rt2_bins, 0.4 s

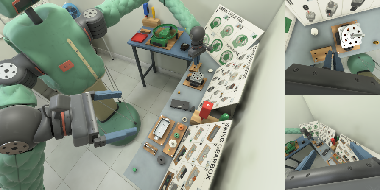R 694 -61 524, 38 79 -48, 90 -43 0, 110. L 590 597 104, 17 -5 -98, -31 -95 0, 8. Camera 880 -113 824, -49 32 -81, 73 65 -18

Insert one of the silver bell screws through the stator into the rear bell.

0 128 128 128 128 128 128 0 135 101 138 128 128 77 254
